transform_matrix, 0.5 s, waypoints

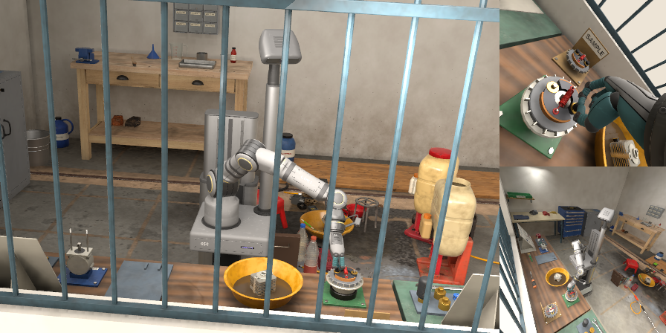R 417 410 892, 1 1 -100, 100 1 1, 0, tips 15 33 89, 19 40 89, 6 36 58. Base. Camera 1966 224 1796, -93 -6 -35, -9 99 5
matrix: -0.012 1.000 0.006 0.417 1.000 0.012 0.005 0.410 0.005 0.006 -1.000 0.892; gripper: 0.000; thumb: 0.015 0.033 0.089; index: 0.019 0.040 0.089; middle: 0.006 0.036 0.058
base: 0.000 0.000 0.000

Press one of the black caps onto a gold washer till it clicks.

matrix: -0.013 1.000 0.001 0.417 1.000 0.013 0.000 0.410 0.000 0.001 -1.000 0.884; thumb: 0.016 0.038 0.088; index: 0.017 0.037 0.088; middle: 0.006 0.036 0.054
